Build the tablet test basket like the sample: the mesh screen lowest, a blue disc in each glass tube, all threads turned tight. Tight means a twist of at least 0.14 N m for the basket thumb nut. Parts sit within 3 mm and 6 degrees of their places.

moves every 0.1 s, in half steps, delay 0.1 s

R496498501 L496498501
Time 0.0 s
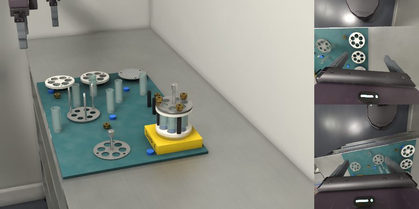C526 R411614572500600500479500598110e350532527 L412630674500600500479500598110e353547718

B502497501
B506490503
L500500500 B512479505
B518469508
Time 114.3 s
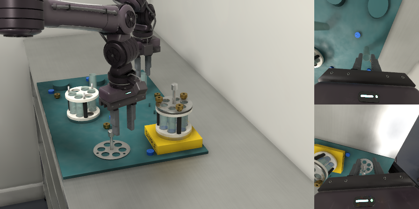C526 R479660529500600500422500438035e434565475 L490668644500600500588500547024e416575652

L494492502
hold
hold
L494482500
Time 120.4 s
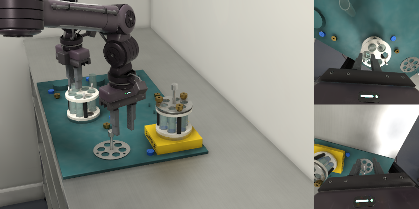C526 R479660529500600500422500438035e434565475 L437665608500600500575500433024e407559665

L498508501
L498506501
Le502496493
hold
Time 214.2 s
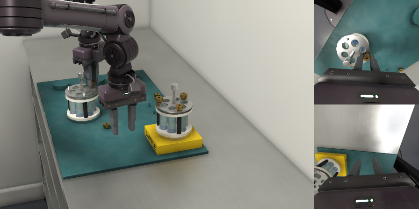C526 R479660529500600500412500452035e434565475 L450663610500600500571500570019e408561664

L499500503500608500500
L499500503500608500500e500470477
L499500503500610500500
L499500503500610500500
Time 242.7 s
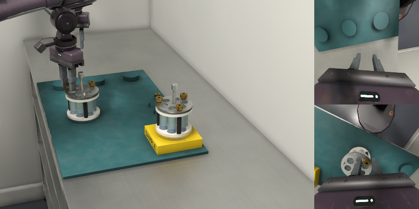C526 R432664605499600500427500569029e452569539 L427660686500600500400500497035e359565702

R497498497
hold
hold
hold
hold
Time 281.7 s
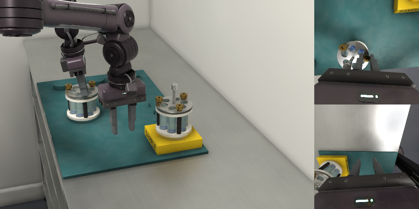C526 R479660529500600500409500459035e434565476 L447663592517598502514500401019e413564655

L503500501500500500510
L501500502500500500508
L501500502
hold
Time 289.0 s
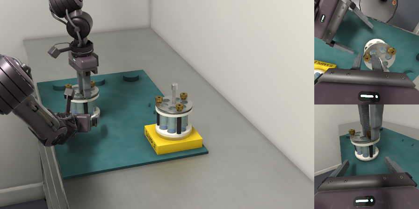C526 R442678583505534594600500494110e426599466 L446663592500600500450500587027e407543635

hold
hold
L496498501500456500500
L496498501500414500500
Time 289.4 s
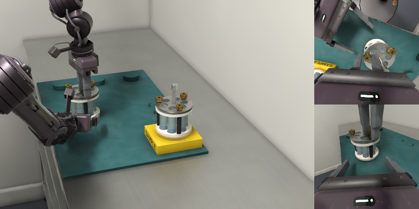C526 R442678583505534594600500494110e426599466 L447663592500600500446500584027e407543635

L499500503500400500500
L499500503500398500500
L496498501500398500500
L496498501499398498500
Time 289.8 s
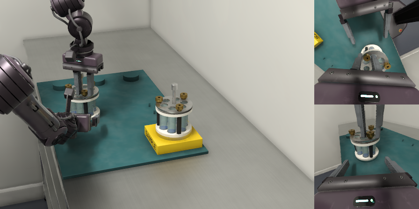C526 R442678583505535594600500494110e426599466 L447663592500600500403500524027e410548641

L497498499499398498500
L498500501500398500500
L498500501500398500500
L496498501500398500500
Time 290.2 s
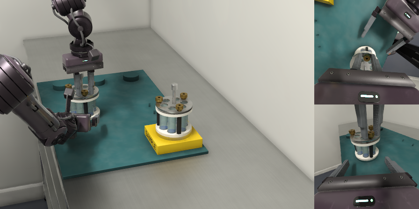C526 R442678583505534594600500494110e426599466 L447663592500600500420500441027e412557648

L496498501500396500500e507526512
L496500501500396500500
L498498501500398500500
L498498501500398500500
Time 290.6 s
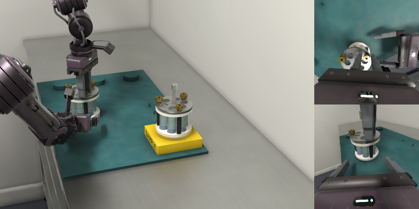C526 R442678583505534594600500494110e426599466 L447663592500600500485500401027e414563652

L496500501500398500500
L496500501500398500500e505526507
L499498503500398500500e501502497
L498498501500398500500
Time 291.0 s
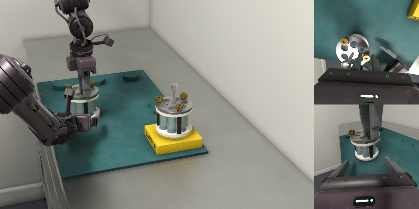C526 R442678583505535594600500494110e426599466 L447663592500600499551500414027e414568654

L496498500500398500500e502498493
L496500501500398500500
L499498503500398500500e501494491
L499500503500398500500
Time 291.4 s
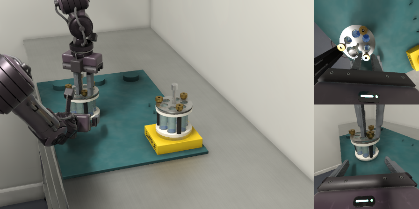C526 R442678583505534594600500494110e426599466 L447663592500600499597500474027e414568654

L498498501500398500500e501502497
L496500501500398500500e501502497
L496498501500398500500e500498496
L496498500500398500500e501500497
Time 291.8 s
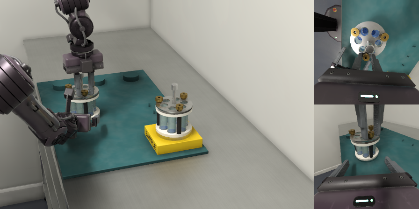C526 R442678583505534594600500494110e426599466 L447663592500600500582500557027e414567653

L498498501500398500500e501500497
L498498501500404500500e501500497
L496498501500440500500
L496498501500480500500
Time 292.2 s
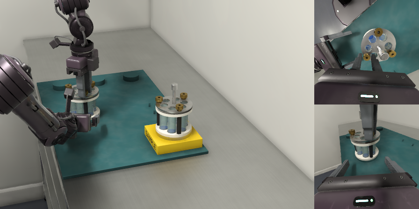C526 R442678583505534594600500494110e426599466 L447663592500600500534500594027e415567653

hold
L499500503500500500472
hold
hold
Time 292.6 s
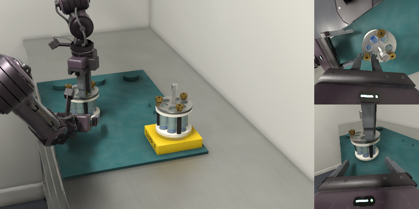C526 R442678583505534594600500494110e426599466 L447663592500600500530500595027e415568653

L496498501
hold
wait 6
L494496502
hold
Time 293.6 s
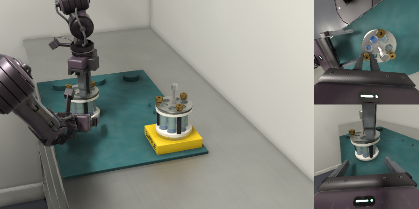C526 R442678583505534594600500494110e426599466 L447663592500600500530500595019e415568653

hold
hold
L496496501500544500500
L496498501500588500500e497472486
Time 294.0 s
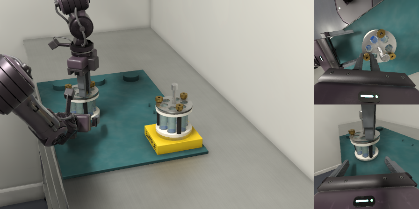C526 R442678583505534594600500494110e426599466 L447663592500600500534500594019e415568653

L497498503500604500500
L497498503500606500500
L497498503500606500500e494468483
L498498505500608500500
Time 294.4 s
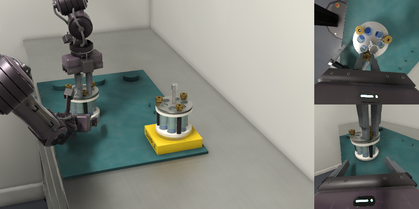C526 R442678583505534594600500494110e426599466 L446663591500600500591500543019e414562651

L500498504500606500500
L500498504500606500500e493468475
L498498505500606500500
L497498503500606500500
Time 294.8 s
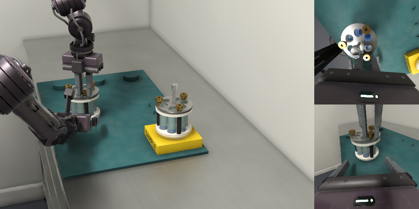C526 R442678583505534594600500494110e426599466 L447663592500600499589500455019e411553646

L497498503502606499500
L497498503499606498500e488468468
L497498503500606500500
L499498503500606500500e494482477
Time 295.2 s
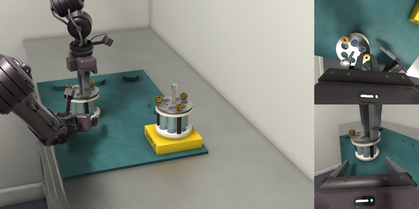C526 R442678583505534594600500494110e426599467 L446663592500600500539500408019e410548642

L499498503499606498500e498494490
L498498501499606498500e500500496
L498498501500606500500e501502497
L497498499500606500500e500502496
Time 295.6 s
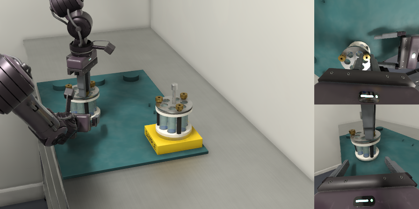C526 R442678583505535594600500494110e427599467 L446663592500600500460500408019e409545639

L497498499499606498500e501502497
L497498499500606500500e503504501
L497498497500606500500e503506503
L497498497498606501500e501500497
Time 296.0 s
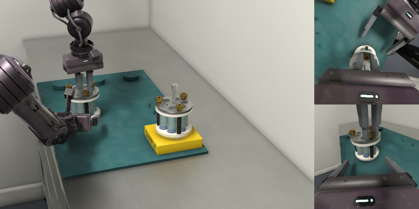C526 R442678583505534594600500494110e426599466 L447664592500600501406500465019e409546639

L495498498498606501500e501500497
L495498498498606501500e503504501
L495498498498606501500e503504501
L493498498500606500500e502502499
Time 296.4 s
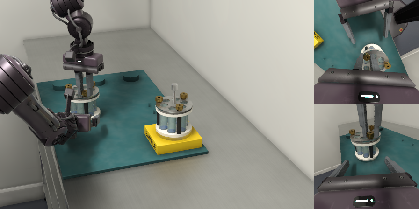C526 R442678583505534594600500494110e426599466 L447664592500600500410500543019e409545639

L493498498500608500500
L494498500500600500510
L494498502500560500508
L495498504500520500500
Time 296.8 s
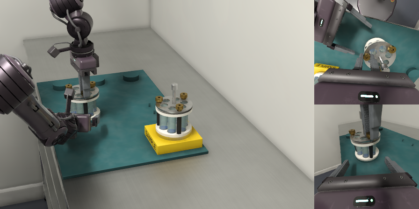C526 R442678583505534594600500494110e426599466 L447664592501600500464500593019e407543635

hold
L497498503500500500500
hold
L498498501
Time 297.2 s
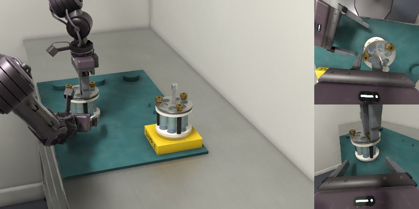C526 R442678583505535594600500494110e426599467 L447664592500600500466500594027e407543635

hold
hold
hold
L496498501500456500500
L498498501500410500500
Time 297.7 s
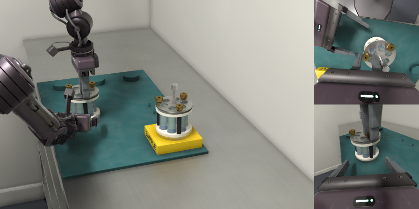C526 R442678583505534594600500494110e426599467 L447663592500600500466500594027e407543635

L498500501500394500500
L498500501500394500500
L496498501499394498500
L496498501499394498500
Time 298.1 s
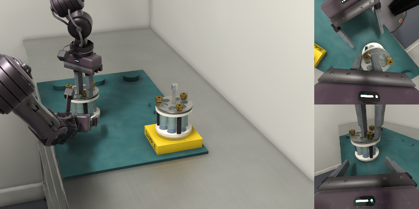C526 R442678583505535594600500494110e426599467 L447663592500600500407500538027e411550643

L496498501500394500500
L498500501500396500500
L497500499500396500500
L496498500500394500500
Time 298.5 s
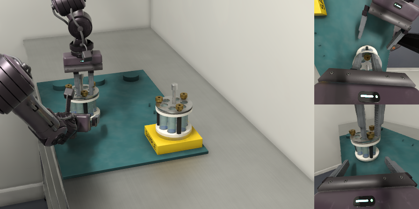C526 R442678583505534594600500494110e426599467 L447663592500600500405500469027e412555647

L496498501500394500500e507528512
L496500501500394500500
L498500501500394500500
L498498501500394500500
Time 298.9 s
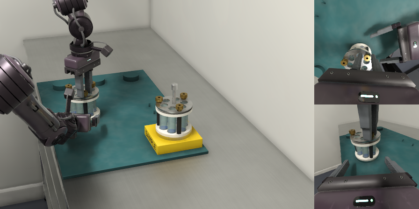C526 R442678583505534594600500494110e426599466 L446663592500600500457500410027e414562651

L498498501502394499500
L496498501502394499500e504514499
L496500500500396500500e501500497
L496498500499396498500e500496496
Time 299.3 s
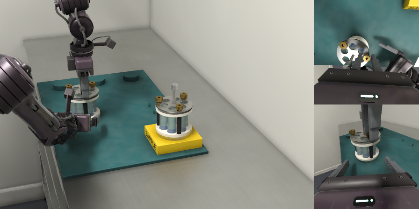C526 R442678583505535594600500494110e426599466 L447663592500600500535500406027e415568653

L498498501499394498500e500498496
L498498501500394500500e500500496
L498498501500394500500e501504497
L496498501500394500500e501502497
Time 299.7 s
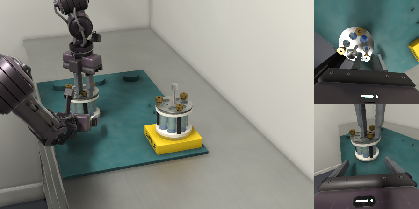C526 R441678583505534594600500494110e426599466 L446663591500600500592500460027e415567653

L496500501500394500500e502502495
L496500501500394500500e501500497
L496500500500394500500e502506499
L498498501500394500500e501500497
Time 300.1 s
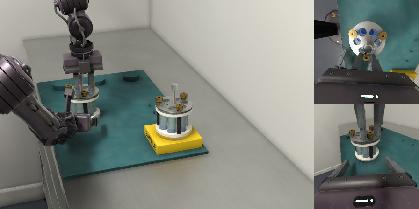C526 R442678583505534594600500494110e426599466 L446663591500600500592500538027e415567653

L498498501500394500500e501500497
L498498501500402500500
L496498501500438500500
L497498503499478498500
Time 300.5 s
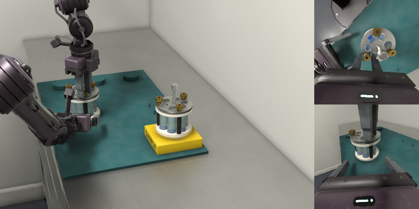C526 R442678583505534594600500494110e426599466 L446663591500600500539500592027e415569653

L496500501
L496500501500500500472
hold
hold
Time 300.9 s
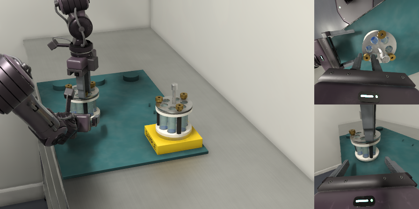C526 R442678583505534594600500494110e426599466 L446663591500600500529500596027e415570654

hold
hold
hold
hold
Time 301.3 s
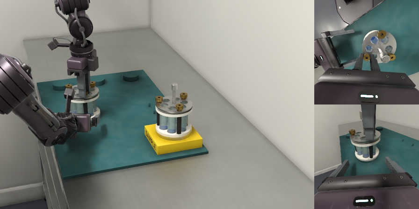C526 R442678583505534594600500494110e426599466 L446663591500600500529500596020e415569653

hold
L496498501500544500500e499484492
L496498501500590500500
L496498501500606500500
L496498501500606500500e496472484
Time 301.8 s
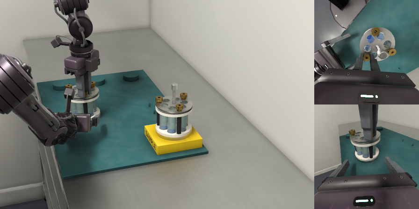C526 R442678583505534594600500494110e426599466 L446663591500600500559500581019e415567652

L496498501500606500500
L498498501500606500500e495468481
L498498501500606500500
L498498501500604500500
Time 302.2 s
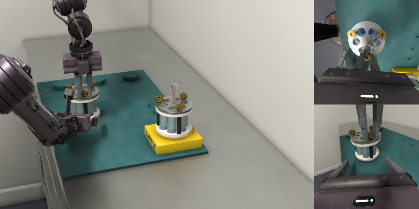C526 R442678583505534594600500494110e426599466 L446663591500600500599500514019e413560649

L498498501500604500500e492470477
L499498503500606500500
L499498503500606500500
L499498503500606500500e491470471
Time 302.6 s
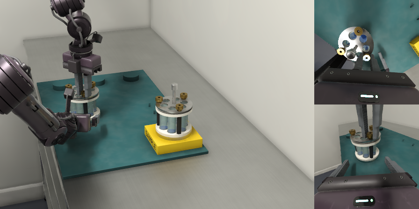C526 R441678583505534594600500494110e426599466 L446664591500600500572500431019e411552644

L500498500500606500500
L500498500500606500500
L500500500499606498500e495488481
L500500500499606498500e495492487
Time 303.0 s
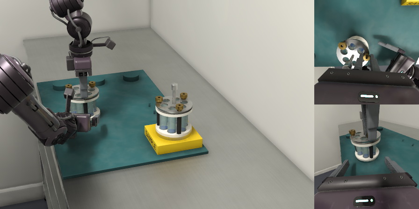C526 R442678583505535594600500494110e426599467 L446664591500600500510500401019e409547640

L500500500499604498500e499498492
L500500500499606498500e503504501
L500500500499606498500e505508502
L499500498499606498500e503504501
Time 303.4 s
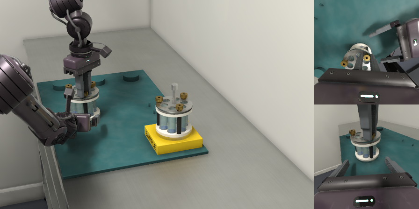C526 R442678583505534594600500494110e426599466 L446664591500600500428500431019e409546638

L499500498499606498500e502504499
L499500498498606501500e502504499
L499500498498606501500e502502499
L497500499500606500500e502502499
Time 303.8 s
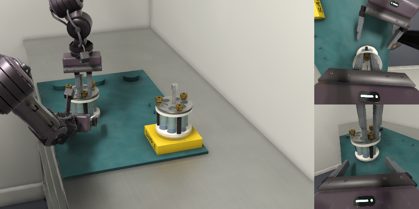C526 R441678583505535594600500494110e426599466 L446664591500600500400500504019e409546638

L497500499500606500500e503506503
L497500499498606501500
L497500499498606501500
L497500499500598500510
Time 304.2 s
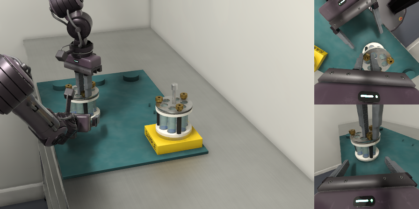C526 R442678583505535594600500494110e426599466 L447664591500600500433500575019e408544636

L496498500500560500508
L496498500500522500500
hold
hold
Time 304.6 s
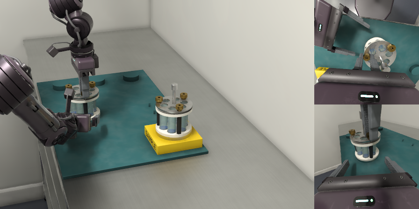C526 R442678583505534594600500494110e426599466 L447664591500600500466500594023e407542633

hold
hold
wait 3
L499500503
hold
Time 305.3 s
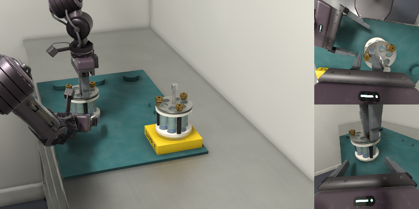C526 R442678583505534594600500494110e426599466 L446664591500600500465500594027e407542633

hold
hold
L498500501499456498500
L498500501499410498500
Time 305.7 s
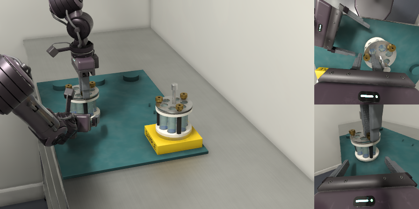C526 R442678583505534594600500494110e426599466 L447664591500600500461500592027e407542633

L496498501498396501500
L496498501500396500500
L496498501500394500500
L498498501500394500500
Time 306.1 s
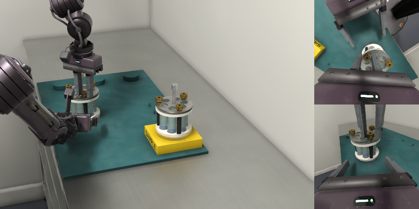C526 R442678583505535594600500494110e426599466 L447664591500600500404500528027e410549642

L498498501500396500500
L496500501500396500500
L496500501500394500500
L499498503500394500500
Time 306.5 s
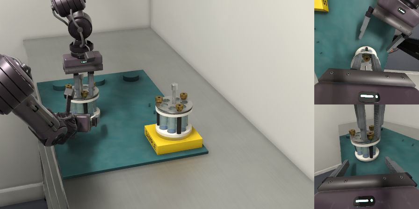C526 R442678583505534594600500494110e426599466 L447664591500600500408500460027e412555646

L498498501500396500500
L496498501500396500500e508528510
L496500501502394499500
L498500501502394499500
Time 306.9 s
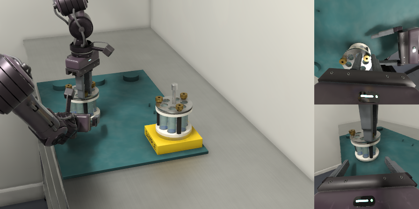C526 R442678583505534594600500494110e426599466 L447664591500600500475500403027e414563651

L498500501500396500500
L496498501499396498500
L496498501500394500500e501506502
L496498501500394500500e500498496
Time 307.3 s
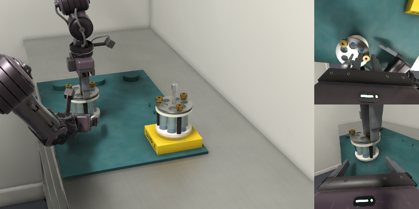C526 R442678583505535594600500494110e426599466 L447664591500600500543500410027e415568653

L498498501500394500500e500496496
L498498501500394500500e501502497
L499498503500394500500e500498496
L496500501500396500500e501504497
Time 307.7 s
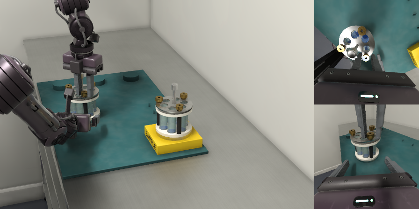C526 R442678583505534594600500494110e426599466 L447664591500600500595500468027e415568653

L496498501500396500500e501502497
L496498501500394500500e502506499
L496498501500394500500e500496496
L496500501500396500500e501500497
